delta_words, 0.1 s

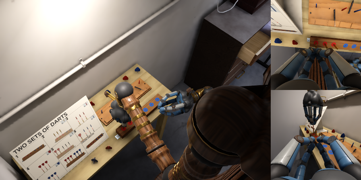R 188 1321 740, -94 2 -34, -23 71 67, 15, tips 0 -17 179, 17 0 179, 0 17 179, -17 0 179. L -18 1290 645, -1 100 0, -9 0 100, 0, tips 0 9 179, 9 0 180, 0 -10 180, -9 0 179. Base. Camera 1431, 3 84 54, 100 -3 0

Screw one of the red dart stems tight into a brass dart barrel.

R right 0 open 1i500500500m500500500r500500500 L right 0 tipaway 0t500492495i489500494m499512493r512500493 B500500500
